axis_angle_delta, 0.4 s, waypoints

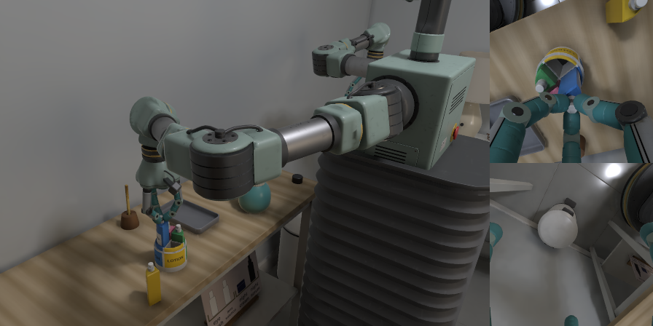R 326 -561 229, 0 0 -100, 0 100 0, 142, tips 0 -82 147, 71 41 147, -71 41 147. L 412 463 141, 0 -2 -100, -17 98 -2, 5, tips 0 11 145, 9 -5 145, -9 -5 145. Base. Camera -203 1010 657, 52 -74 -42, -81 -59 4

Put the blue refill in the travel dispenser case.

right position: 0.0 0.0 0.0
left position: 0.0 0.0 -3.6; rotation: 0.10 -0.93 0.37 0.1; gripper: 0.0; thumb: 0.0 -1.2 -0.7; index: -1.4 0.9 -1.0; middle: 1.4 0.9 -1.0
base: 0.0 0.0 0.0
